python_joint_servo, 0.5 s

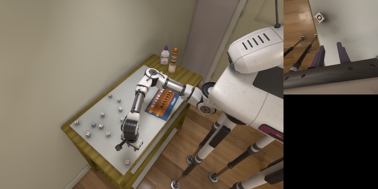R joints -9 99 -86 107 100 -91 21, 451 428 85, 0 0 -100, 99 11 0, 33. Torso joints 687. Base. Camera 191 680 967, 40 -51 -76, -78 -63 1
arm.servo_j([-0.162, 1.736, -1.504, 1.875, 1.751, -1.584, 0.366])
arm.gripper.move(0.033)
torso.move(0.687)
base.move(0.000, 0.000, 0.000)

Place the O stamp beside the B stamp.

arm.servo_j([-0.358, 1.694, -1.534, 1.681, 1.696, -1.586, -0.051])
